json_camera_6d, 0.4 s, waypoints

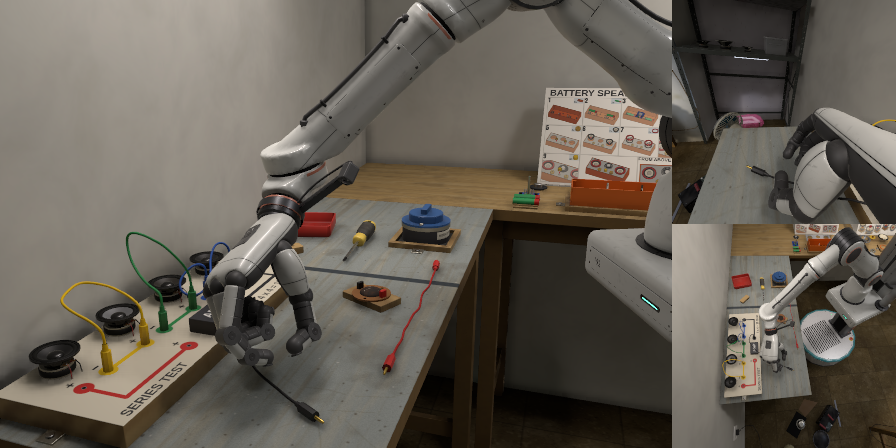R -66 169 758, 30 95 -13, -72 13 -68, 11, tips 24 44 155, 25 90 156, 9 61 105, -14 57 94, -30 55 85. Base. Camera 1232, -2 -96 -29
{"arm": {"position": [-0.066, 0.169, 0.758], "rotation": [0.627, -0.298, -0.720, -0.720, 0.130, -0.681], "gripper": 0.011, "thumb": [0.024, 0.044, 0.155], "index": [0.025, 0.090, 0.156], "middle": [0.009, 0.061, 0.105], "ring": [-0.014, 0.057, 0.094], "little": [-0.030, 0.055, 0.085]}, "base": [0.000, 0.000, 0.000]}

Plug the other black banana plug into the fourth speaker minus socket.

{"arm": {"position": [-0.042, 0.222, 0.737], "rotation": [0.590, -0.309, -0.746, -0.746, 0.145, -0.650], "gripper": 0.011, "thumb": [0.024, 0.044, 0.155], "index": [0.025, 0.090, 0.156], "middle": [0.009, 0.062, 0.105], "ring": [-0.014, 0.057, 0.094], "little": [-0.030, 0.055, 0.085]}, "base": [0.000, 0.000, 0.000]}
